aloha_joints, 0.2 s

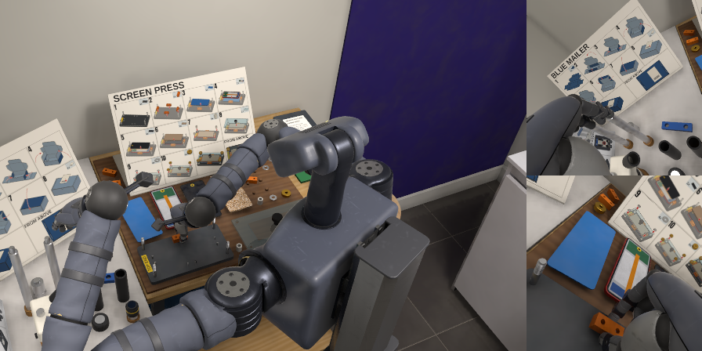R joints 78 10 -98 110 44 -105 121, 457 14 39, 1 0 -100, 92 -39 1, 3, tips 15 34 125, 15 60 126, 7 45 62, -10 43 56, -22 42 51. L joints 85 78 -43 131 88 -100 49, 399 310 321, 0 0 -100, -100 0 0, 96, tips 15 12 123, 21 -106 124, 4 -106 125, -13 -107 122, -28 -104 102. Torso joints 638. Base. Camera -375 743 1311, 45 -57 -68, -74 -67 7
[1.487, 1.354, -0.750, 2.282, 1.527, -1.742, 0.863, 1.00, 0.015, 0.012, 0.123, 0.021, -0.106, 0.124, 0.004, -0.106, 0.125, -0.013, -0.107, 0.122, -0.028, -0.104, 0.102, 1.369, 0.183, -1.718, 1.913, 0.766, -1.825, 2.116, 0.03, 0.015, 0.034, 0.125, 0.015, 0.060, 0.126, 0.007, 0.045, 0.062, -0.010, 0.043, 0.056, -0.022, 0.042, 0.051, 0.638, 0.000, 0.000, 0.000]

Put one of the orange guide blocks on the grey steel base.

[1.487, 1.354, -0.751, 2.281, 1.527, -1.742, 0.863, 1.00, 0.015, 0.012, 0.123, 0.021, -0.106, 0.124, 0.004, -0.106, 0.125, -0.013, -0.107, 0.122, -0.028, -0.104, 0.102, 1.369, 0.183, -1.718, 1.912, 0.766, -1.824, 2.116, 0.00, 0.016, 0.034, 0.125, 0.015, 0.059, 0.126, 0.007, 0.045, 0.062, -0.010, 0.043, 0.055, -0.022, 0.042, 0.051, 0.638, 0.000, 0.000, 0.000]
